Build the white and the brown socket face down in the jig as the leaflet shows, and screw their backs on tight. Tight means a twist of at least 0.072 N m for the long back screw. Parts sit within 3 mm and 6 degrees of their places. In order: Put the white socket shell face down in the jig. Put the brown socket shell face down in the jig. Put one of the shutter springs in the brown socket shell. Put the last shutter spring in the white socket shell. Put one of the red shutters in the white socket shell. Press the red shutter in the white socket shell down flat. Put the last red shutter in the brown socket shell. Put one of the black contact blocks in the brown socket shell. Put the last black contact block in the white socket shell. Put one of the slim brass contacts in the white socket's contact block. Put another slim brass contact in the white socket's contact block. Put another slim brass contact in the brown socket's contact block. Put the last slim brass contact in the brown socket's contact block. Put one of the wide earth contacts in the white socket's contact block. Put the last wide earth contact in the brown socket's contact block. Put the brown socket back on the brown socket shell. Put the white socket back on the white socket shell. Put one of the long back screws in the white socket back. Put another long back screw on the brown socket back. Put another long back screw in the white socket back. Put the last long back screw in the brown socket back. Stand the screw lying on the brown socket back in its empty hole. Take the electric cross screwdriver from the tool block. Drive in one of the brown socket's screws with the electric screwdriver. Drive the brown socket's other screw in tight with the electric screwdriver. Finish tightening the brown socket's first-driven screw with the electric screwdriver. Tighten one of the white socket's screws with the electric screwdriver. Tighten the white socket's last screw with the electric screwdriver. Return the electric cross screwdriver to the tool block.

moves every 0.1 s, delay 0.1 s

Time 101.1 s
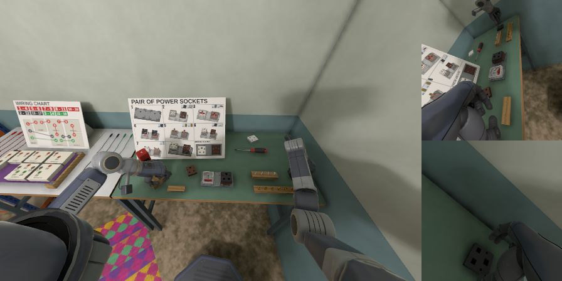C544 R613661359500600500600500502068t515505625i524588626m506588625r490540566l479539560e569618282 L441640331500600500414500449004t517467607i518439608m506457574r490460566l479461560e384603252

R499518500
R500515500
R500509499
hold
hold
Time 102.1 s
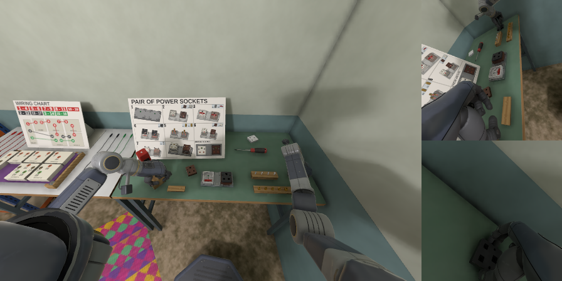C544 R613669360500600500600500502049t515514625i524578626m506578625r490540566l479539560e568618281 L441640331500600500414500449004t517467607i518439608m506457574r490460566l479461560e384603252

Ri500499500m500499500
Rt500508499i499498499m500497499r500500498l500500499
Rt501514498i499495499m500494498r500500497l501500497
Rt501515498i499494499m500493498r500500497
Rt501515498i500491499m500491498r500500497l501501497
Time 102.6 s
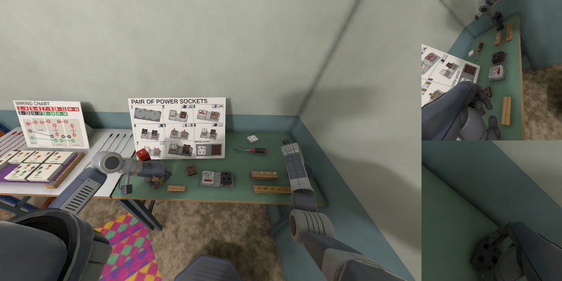C544 R613669360500600500600500502047t515515624i523577625m507576625r490540564l479539558e568618281 L441640331500600500414500449004t517467607i518439608m506457574r490460566l479461560e384604252

Rr500500497
Rt501515498r500500497l500500498
Rm499492498r500500497l500500498
R501497499
R500486499r500501497l500501498
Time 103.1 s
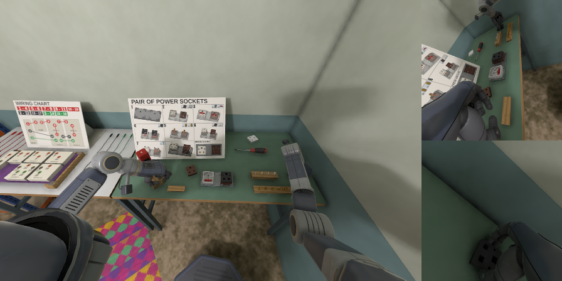C544 R613669360500600500600500502046t515515625i524576625m506576625r490540560l479540554e568618281 L441640331500600500414500449004t517467607i518439608m506457574r490460566l479461560e384603252

R498473499
R490466498500495500500
R480465498500488500500r499501499l500501499
R469474497500477500500e497514483
R460483497500468500500e496518475
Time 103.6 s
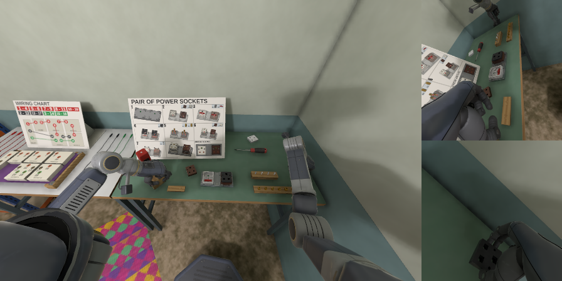C544 R606654359500600501599500515046t515515625i524576625m506576625r490542557l478541552e567620279 L441640331500600500414500449004t517467607i518439608m506457574r490460566l479461560e384603252

R454489496500463500500r500501499l500501499e494518474
R451491496500462500500
R449493496500462500500
R449493497500462501500
R449493497500462501500
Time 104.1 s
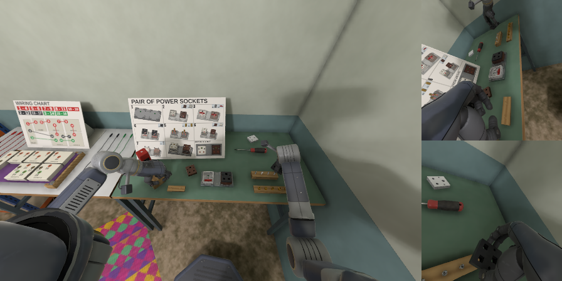C544 R580649358500600501566499575046t515515625i524576625m506576625r490543556l478542551e564628266 L442640331500600500414500449004t517467607i518439608m506457574r490460566l479461560e384603252

R449493496500461501500
R449494496500461501500
R449496497500462501500
R449496497500462500500
R449496497500462500500
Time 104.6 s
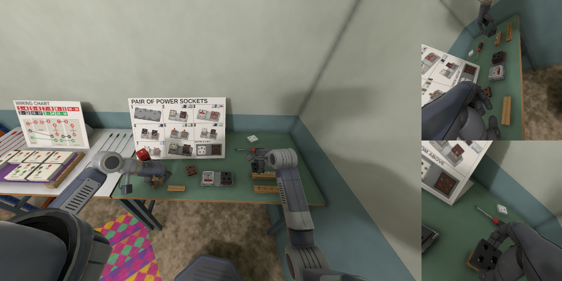C544 R552646356500600500500500600046t515515625i524576625m506576625r490543556l478542551e563631262 L442640331500600500414500449004t517467607i518439608m506457574r490460566l479461560e384603252

R449498497500462501500
R449499496500461501500
R449499496500461501500e505488522
R449500497499462501500
R450500497499462501500
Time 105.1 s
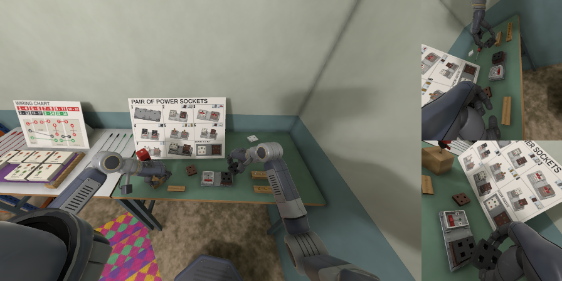C544 R523645354500600500433500574046t515515625i524576625m506576625r490543556l478542551e564627269 L442640331500600500414500449004t517467607i518439608m506457574r490460566l479461560e384604252

R450500497500462501500
R452502497500463501500
R456506497500464500500
R465515497500473500500
R475523498500483501500
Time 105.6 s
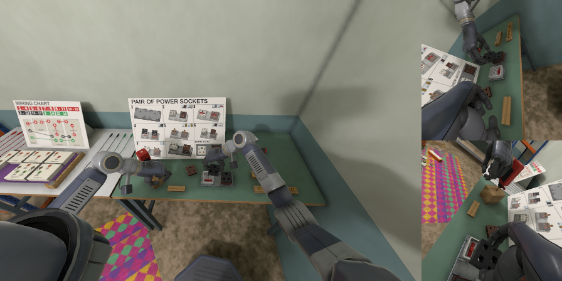C544 R498647353501600500401501514046t515515625i524576625m506576625r490543556l478542551e559616286 L442640331500600500414500449004t517467607i518439608m506457574r490460566l479461560e384603252

R487528498500492501500
R496527499
R500517499
R501505499
hold
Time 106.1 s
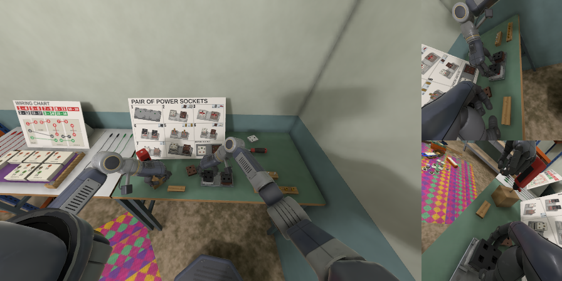C544 R492659353500600500400500503046t515515625i524576625m506576625r490543556l478542551e554615288 L442640331500600500414500449004t517467607i518439608m506457574r490460566l479461560e384603252

hold
R501500500503500498500
R500501501504499496500
R500502500504499496500
R500502500503500497500
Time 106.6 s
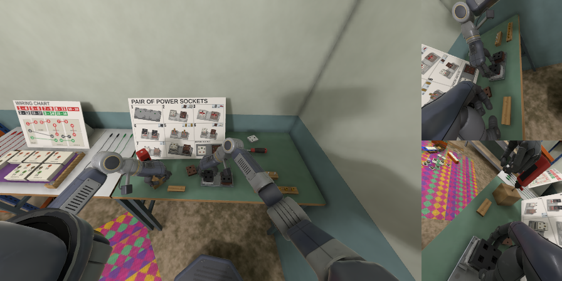C544 R492660353504600504400504503046t515515625i524576625m506576625r490543556l478542551e554615288 L442640331500600500414500449004t517467607i518439608m506457574r490460566l479461560e384603252

R500502499
R500501498
R500501497
R499500497
R499499498500500501500
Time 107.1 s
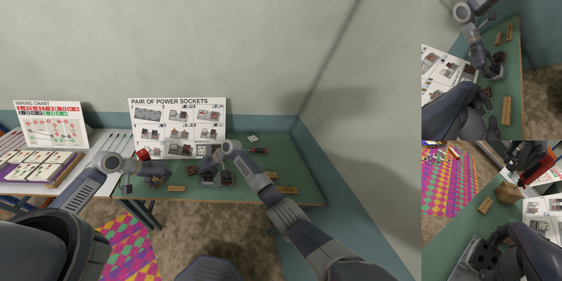C544 R492661353506600505400505503046t515515625i524576625m506576625r490543556l478542551e554616287 L442640331500600500414500449004t517467607i518439608m506457574r490460566l479461560e384603252

R500499499499500501500
R501500499498500502500
R502500500497500503500
R502501500497500504500
R502502500498500503500
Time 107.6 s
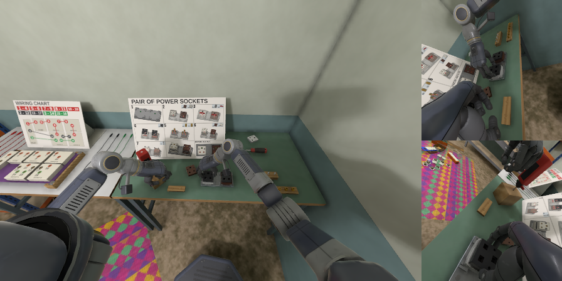C544 R492662353502600502400502503046t515515625i524576625m506576625r490543556l478542551e554615288 L442640331500600500414500449004t517467607i518439608m506457574r490460566l479461560e384603252

R502502499
R501501499
R501501499500500500500
hold
hold
R502501499t500508499i499496499m500496499
